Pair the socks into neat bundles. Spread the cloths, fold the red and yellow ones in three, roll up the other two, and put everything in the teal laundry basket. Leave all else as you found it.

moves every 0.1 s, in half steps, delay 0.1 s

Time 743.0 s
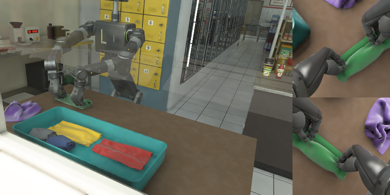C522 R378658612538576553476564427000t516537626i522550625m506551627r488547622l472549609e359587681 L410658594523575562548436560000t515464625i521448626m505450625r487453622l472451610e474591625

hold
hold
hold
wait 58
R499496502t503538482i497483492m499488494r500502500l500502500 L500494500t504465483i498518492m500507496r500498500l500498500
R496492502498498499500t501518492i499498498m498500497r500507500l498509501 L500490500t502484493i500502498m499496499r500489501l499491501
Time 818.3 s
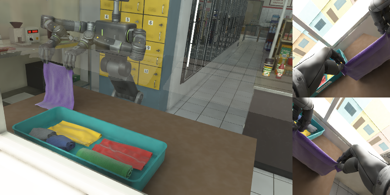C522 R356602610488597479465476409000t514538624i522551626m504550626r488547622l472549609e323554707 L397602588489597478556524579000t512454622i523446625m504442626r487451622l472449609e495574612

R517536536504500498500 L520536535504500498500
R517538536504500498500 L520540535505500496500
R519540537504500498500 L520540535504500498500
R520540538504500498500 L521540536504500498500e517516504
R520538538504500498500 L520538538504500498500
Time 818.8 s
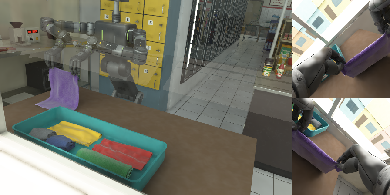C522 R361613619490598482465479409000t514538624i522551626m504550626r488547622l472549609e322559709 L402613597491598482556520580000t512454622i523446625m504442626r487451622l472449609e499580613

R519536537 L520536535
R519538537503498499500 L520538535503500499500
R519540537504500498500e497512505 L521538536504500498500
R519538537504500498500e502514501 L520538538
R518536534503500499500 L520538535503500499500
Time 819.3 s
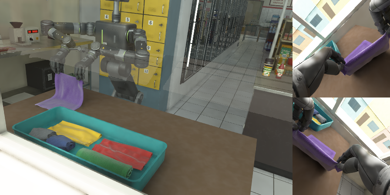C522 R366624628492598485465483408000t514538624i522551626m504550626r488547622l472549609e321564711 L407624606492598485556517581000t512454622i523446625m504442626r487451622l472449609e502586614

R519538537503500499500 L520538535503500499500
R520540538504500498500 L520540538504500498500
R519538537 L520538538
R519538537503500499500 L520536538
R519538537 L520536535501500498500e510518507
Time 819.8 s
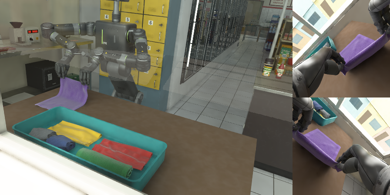C522 R371634637493599487464485408000t514538624i522551626m504550626r488547622l472549609e321570712 L412634616493599487556515581000t512454622i523446625m504442626r487451622l472449609e505592617

R520536538e502522501 L521538536e509518508
R519536540e502522501 L520538538e510520510
R519536540 L520538538503502499500
R520538538503500499500 L520536538
R520538538 L520536538
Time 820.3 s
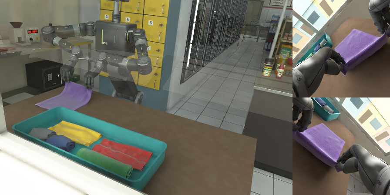C522 R376644647493599488464486408000t514538624i522551626m504550626r488547622l472549609e321577713 L417645625494599488557513581000t513454622i523446625m504442626r487451622l472449609e507597620

R520538538 L520538538
R520538538 L521538536
R519536537497500501500e508532503 L521536536497500501500
R517532536e506526502 L520532535
R516528530497498501500 L518528531497500501500
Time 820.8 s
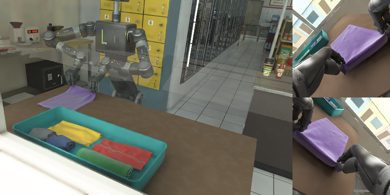C522 R381655657493599488464487408000t514538624i522551626m504550626r488547622l472549609e323586714 L422655635493599488557514581000t513454622i523446625m504442626r487451622l472449609e510605624

R511520522496500502500 L513522523
R508514517 L509516516497500501500
R503506509499500502500 L504506508499500502500
Le499496497
hold
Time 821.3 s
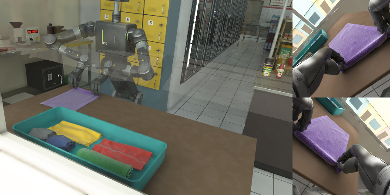C522 R384660662492599486464484408000t514538624i522551626m504550626r488547622l472549609e324591714 L425660640492599486557516581000t513454622i523446625m504442626r487451622l472449609e511609627

hold
L502500501
L502498501
R500494500504500498500 L500494500503500499500
R499486497508500496500 L499486497505500496500
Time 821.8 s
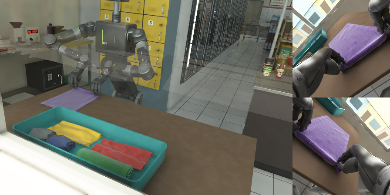C522 R384660662492599486465484408000t514538624i522551626m504550626r488547622l472549609e324591714 L425660640492599487557515581000t513454622i523446625m504442626r487451622l472449609e511608626

R499478497512500493500 L499480497510500492500
R499474497514500493500 L499474497516500491500
R499470497516498491500 L498470499517500492500
R498470499518498491500e491458496 L498470499518500491500
R500472500518500491500 L500472500517500490500
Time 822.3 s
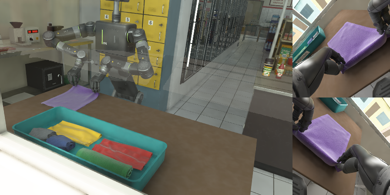C522 R384654661499600498464498407000t514537624i522551626m504550626r488547622l472549609e323585714 L424654640499600498557502582000t513454622i523446625m504442626r487451622l472449609e510605624

R501476503516500491500 L502476501516500491500
R502482504512500493500 L503482502512500493500
R502486504508500496500 L503486502508500496500
R502492501 L502492501
hold
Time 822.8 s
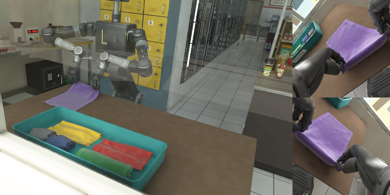C522 R384649662505599509465510407000t514538624i522551626m504550626r488547622l472549609e321578714 L425649641505599509557490581000t513454622i523446625m504442626r487451622l472449609e508601622

hold
hold
R500500500504500498500 L500500500504500498500
R500500500508500496500 L498500499509500497500
R499502497514498493500 L497502498515500496500
R501504496517498490500 L497504498519502493500
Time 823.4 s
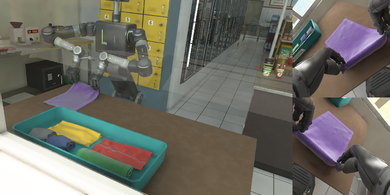C522 R384650662507599513465515408000t514538624i522551626m504550626r488547622l472549609e321578714 L424650641506599513557485581000t513454622i523446625m504442626r487451622l472449609e508601621

R499504494518498488500 L498504496520502492500e497486493
R499502494519498486500 L497504498523502491500
R501502496519498486500 L497504498522502493500
R501504496518498488500 L497504498520502492500
R501504496517498490500 L497504498517500492500
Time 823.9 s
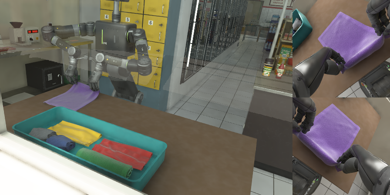C522 R384651661518594530469534411000t514538624i522551626m504550626r488547622l472549609e321575713 L424651640514594531556466575000t513454622i523446625m504442626r487451622l472449609e507598620

R501502496514500490500 L497504498516500494500
R501502498510500492500 L498502499512500496500
R500500500508500496500 L500500500509502497500
hold
R502498501
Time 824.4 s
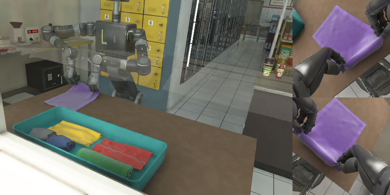C522 R384652661524589539472545415000t514538624i522550626m504550626r488547622l472549609e321575712 L423652640519589542555455570000t513454622i523446625m504442626r487451622l472449609e506598620

hold
hold
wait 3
R502504504 L502504504
R502510508 L504508508
R504516512501500498500e499504502 L506516509
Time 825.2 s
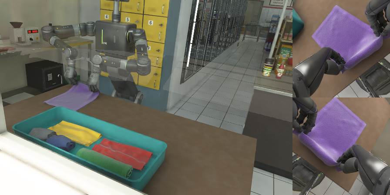C522 R385653661524589539472545415000t514538624i522550626m504550626r488547622l472549609e321575712 L423653640519589542555455570000t513454622i523446625m504442626r487451622l472449609e506598620

R504518512 L508518510
R506518509 L506518509
R504516508 L504514508
R501514506493500503500 L502512504495498504500
R501508503488500507500 L502510501489498505500
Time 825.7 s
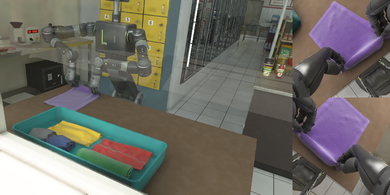C522 R385658663524589539473545415000t514538624i522550626m504550626r488547622l472549609e321577712 L425657642518589542555455571000t513454622i523446625m504442626r487451622l472449609e507601621

R500506500484502509500 L500506500483500508500
R499504497481502511500 L498504499477500509500
R498502496478502514500 L498502496476498510500
R499502494477500516500 L498502496476498510500e502504504
R499502494478500514500 L499502494476498510500
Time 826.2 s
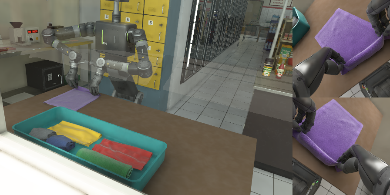C522 R384659662515596524468528409000t514538624i522551626m504550626r488547622l472549609e321580714 L424659641511596526557473578000t513454622i523446625m504442626r487451622l472449609e508603623

R498502496477502513500 L499502494476500510500
R498502499477502513500e504516501 L499502497476500510500
R498502499477500513500 L500502500476498510500
R499502497478500514500 L498500499475498512500
R499502497478502514500 L499502497476498510500
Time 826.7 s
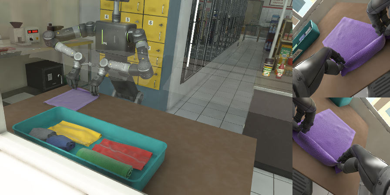C522 R384660660505600505465507406000t514538624i522551626m504550626r488547622l472549609e322585714 L423660639502600507558493581000t512454622i523446625m504442626r487451622l472449609e509606624

R500500500479502513500 L501500498479500510500
R500500500482502509500 L500500500482500509500
R498500499486500507500 L500500500486500507500
R498502499491500506500 L500500500489498505500
R499500502495500504500
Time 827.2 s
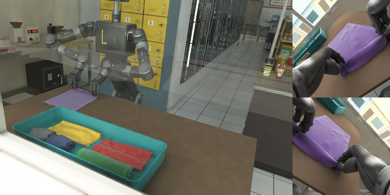C522 R383660659494599488465486407000t514538624i522551626m504550626r488547622l472549609e324591715 L422661638493599488557514581000t512454622i523445625m504442626r487451622l472449609e510609627

R500500500 L500500500497500501500
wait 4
L500500500
hold
L500500500
L501500498
hold
hold
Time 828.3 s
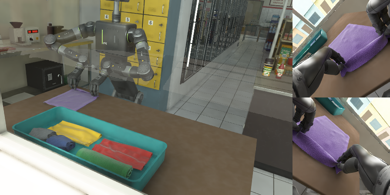C522 R383661659493599486465485408000t514538624i522551626m504550626r488547622l472549609e324591715 L422661637492599486557516581000t512454622i523445625m504442626r487451622l472449609e510610628

hold
R501502503 L502502501
R501506506496500502500 L502504504496500502500e498500499
R501510506495500504500 L504508505
R503510507493500503500 L504508505495500504500
R500498500500500500500 L500498500500500500500
R498496499500500500500 L500496500500500500500
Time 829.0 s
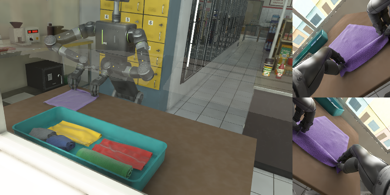C522 R383662659491598483465481408000t514538624i522551626m504550626r488547622l472549609e325593715 L423662638490598483556519581000t512454622i523445625m504442626r487451622l472449609e511610628

hold
hold
hold
hold
R500500500 L500500500498500499500t507473485
R501500503499500502500t504526488i497485493m501495496r499505501l499505501 L502500501t505482491i497512495m501508496r500495501l499495501
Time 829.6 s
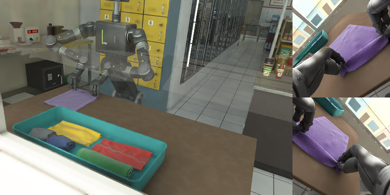C522 R383661659491598483465481408000t514538624i522551626m504550626r488547622l472549609e325593715 L423661638490598483556519581000t512454622i523445625m504442626r487451622l472449609e511610628

R502500504t502504497i499504499m500510500r499513501l498513501 L502500504t503504500i498496499m500496498r500489501l499488501
R501500506t501485500i499518499m500517500r499522500l499520500 L504500505t503522503i499485500m500489499r499479500l500482500
R503500507t502481501i500518500m500520500r500516499l501519499 L504500505t503526503i499483500m500487499r501483500
R503500507t502479501i500517499r501508499 L504500505499500502500t502525502i498486500r501491499l500489499
R504498505t501490501i500507500m500506500r501506500l502506499 L504500505t502520501i499495500r501495499l501493500
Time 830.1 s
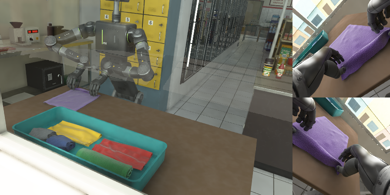C522 R383661660490598483465480408022t515529624i521566625m504566626r487566622l471569610e325594716 L423661638491598483556520580020t515467623i522433625m504432625r487432622l471432610e511611628

R504498505t500497500i500502500r500505500 L506502506t502517500m500499500
R503500507 L506504506l501498500
Ri500499500 L504504508t501511501
R501500506t500501500 L504502508t500509501
R504500505 L504502508t500507502
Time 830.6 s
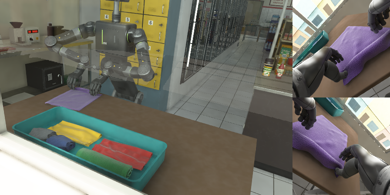C522 R384661661491598483465480408037t515520624i521572625m504572626r487572622l473574609e325594716 L424661640490598482556520580040t516483623i521428625m504428625r488428621l472425609e511611628

R504500505 L506504506t500505502
R502500504 L506504506t500503502
R501502506 L507504507t499503501
L506504506t499503501
L502502504
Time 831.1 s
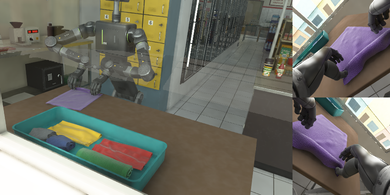C522 R384662663491598482465480408034t515523624i521572625m504572626r487572622l473574609e325595716 L425660641490598482556520580038t516481625i521428625m504428625r488428621l472425609e512612629

R500500500 Lt499504500
Rt500497501 Lt499504500
hold
Lt499503500
Rt499497501 L502502501
L502498501
Rt499496501 L502492501t499502500
L501488503
Rt500496500 L500488507
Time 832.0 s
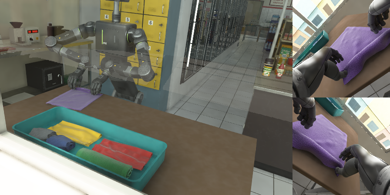C522 R384662663491598483465480408034t515523625i521572625m504572626r487572622l473574609e325595716 L425660641490598482556520580038t515481624i521428625m504428625r488428621l472425609e512612629

Rt500496500 L497492512t500499500
L493494517t500497500
Rt500496500 L491496520
L493498522
L493502517
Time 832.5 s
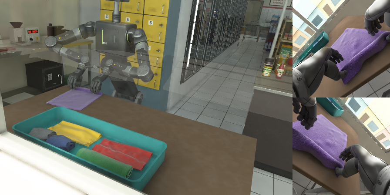C522 R384662663491598483465480408036t515522625i521572625m504572626r487572622l473574609e325595716 L424658645490598482556520580037t515479624i521428625m504428625r488428621l472425609e509613630

L495504514
L497506508
L498506506
hold
Rt500498500
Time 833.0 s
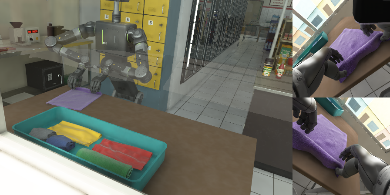C522 R384662663491598483465480408036t515521624i521572625m504572626r487572622l473574609e325595716 L423659648490598482556520580036t515479624i521428625m504428625r488428621l472425609e507616631

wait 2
L500500500
L500504500
L500506500
L500506500
Rt501498501 L500506500
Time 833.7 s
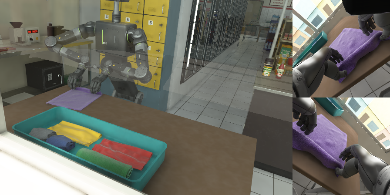C522 R384662663491598483465480408036t515521624i521572625m504572626r487572622l473574609e325595716 L423660648490598482556520580036t515479624i521428625m504428625r488428621l472425609e507616631

L500508500
L500508500e497496498
R500498500 L500498500t501500500e500500500
hold
hold
